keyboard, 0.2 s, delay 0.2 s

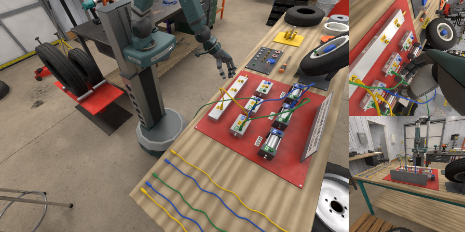R 229 519 663, 15 67 -73, 88 24 40, 27, tips 15 26 124, 24 68 125, 6 68 125. Base. Camera 1570, -7 78 62, 100 8 0

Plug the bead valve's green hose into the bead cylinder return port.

> a34 f17 w14 i3 e1 j5
